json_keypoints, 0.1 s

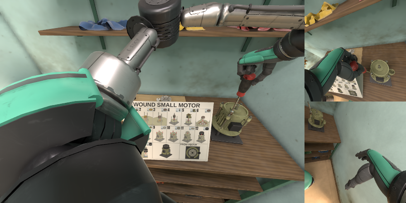R 259 -376 481, 0 0 -100, 99 14 0, 96, tips 15 -12 123, 21 106 124, 4 106 125, -13 107 122, -28 104 102. L 542 183 393, 24 -2 -97, -19 -98 -3, 14, tips 16 -26 124, 16 -66 125, 7 -45 63, -10 -43 56, -22 -42 51. Base. Head 57 39. Camera 50 72 586, 42 65 -63, 84 -55 -1
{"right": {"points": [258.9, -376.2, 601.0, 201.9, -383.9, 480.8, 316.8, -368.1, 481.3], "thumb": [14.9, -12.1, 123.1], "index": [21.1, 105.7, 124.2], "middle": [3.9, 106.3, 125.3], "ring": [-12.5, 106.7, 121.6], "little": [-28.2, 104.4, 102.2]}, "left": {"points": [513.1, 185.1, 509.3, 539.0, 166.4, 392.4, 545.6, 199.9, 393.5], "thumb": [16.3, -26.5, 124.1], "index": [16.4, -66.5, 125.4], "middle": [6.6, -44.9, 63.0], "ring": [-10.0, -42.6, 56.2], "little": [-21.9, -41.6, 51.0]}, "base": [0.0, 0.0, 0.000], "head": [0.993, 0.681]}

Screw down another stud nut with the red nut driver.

{"right": {"points": [258.6, -376.3, 601.0, 201.6, -384.0, 480.8, 316.5, -368.2, 481.2]}, "left": {"points": [513.1, 184.9, 512.3, 540.2, 173.4, 395.6, 544.1, 193.0, 396.3], "thumb": [20.7, -63.5, 107.7], "index": [22.1, -28.8, 106.9], "middle": [6.5, -45.2, 63.4], "ring": [-10.1, -42.7, 56.0], "little": [-21.5, -41.7, 50.9]}, "head": [0.992, 0.681]}
